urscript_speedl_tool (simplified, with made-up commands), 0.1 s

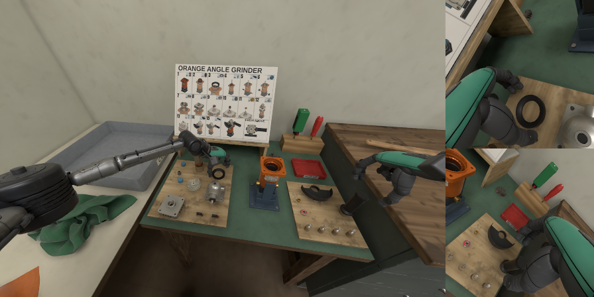R 365 312 224, 0 100 -1, -4 1 100, 60, tips 15 9 125, 24 84 125, 6 84 126, -10 40 66, -22 39 59. L -18 485 441, -1 100 0, -74 -1 -67, 72, tips 15 -3 125, 24 -90 126, 6 -90 125, -10 -40 66, -21 -39 59. Base. Head 0 31. Camera 517, 0 64 77, 100 0 0

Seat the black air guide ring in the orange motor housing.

right: speedl(in_tool([0.000, 0.000, 0.000, 0.00, 0.00, 0.00]), a=5)
right: rq_move(95)
right: set_thumb([0.000, 0.000, 0.000])
right: set_index([0.000, 0.000, 0.000])
right: set_middle([0.000, 0.000, 0.000])
right: set_ring([0.000, 0.000, 0.000])
right: set_little([0.000, 0.000, 0.000])
left: speedl(in_tool([0.000, 0.006, 0.012, 0.00, 0.00, 0.00]), a=5)
left: rq_move(63)
left: set_thumb([0.000, 0.000, 0.000])
left: set_index([0.000, 0.000, 0.000])
left: set_middle([0.000, 0.000, 0.000])
left: set_ring([0.000, 0.000, 0.000])
left: set_little([0.000, 0.000, 0.000])
set_base([0.000, 0.000, 0.00])
set_head([0.00, 0.00])
